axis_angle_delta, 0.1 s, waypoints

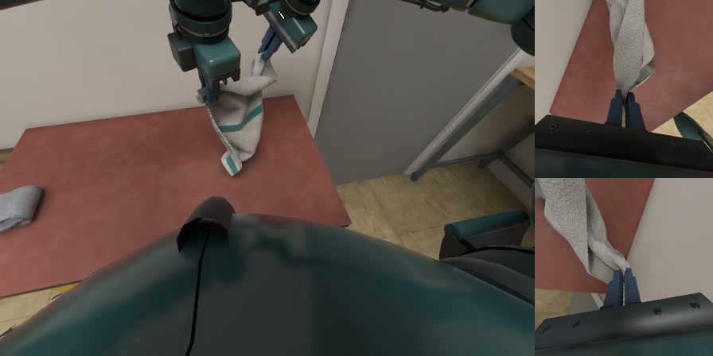R 599 -118 434, 43 34 -83, 66 52 55, 5. L 458 14 443, 30 12 -95, -87 -38 -32, 7. Base. Camera 99 -15 675, 55 -12 -83, -21 -98 0

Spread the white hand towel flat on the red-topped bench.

right position: 2.3 0.1 7.7; rotation: -0.05 0.11 -0.99 17.5; gripper: 0.0
left position: 7.3 6.3 7.3; rotation: 0.13 -0.33 -0.93 11.1; gripper: 0.5
base: 0.0 0.0 0.0
